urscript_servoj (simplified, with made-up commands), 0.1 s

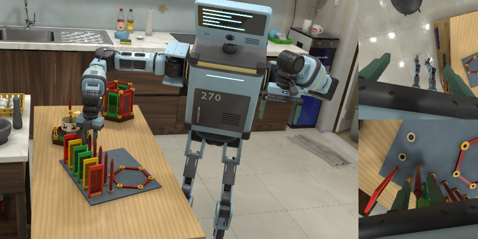R joints 94 88 -91 100 -94 74 14, 379 -547 136, 0 0 -100, 2 100 0, 34. L joints 125 29 -76 71 -83 115 -134, 549 212 460, 0 0 -100, 0 -100 0, 110. Torso joints 463. Base. Camera 1977 6 1025, -91 -9 -41, -15 98 11
right: servoj([1.6462, 1.5350, -1.5950, 1.7525, -1.6350, 1.2876, 0.2480])
right: rq_move(176)
left: servoj([2.1891, 0.5079, -1.3216, 1.2450, -1.4482, 2.0119, -2.3443])
left: rq_move(0)
set_torso([0.463])
set_base([0.000, 0.000, 0.0000])

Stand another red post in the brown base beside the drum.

right: servoj([1.6403, 1.5334, -1.5977, 1.7506, -1.6373, 1.2776, 0.2482])
set_base([0.000, 0.000, -0.0003])
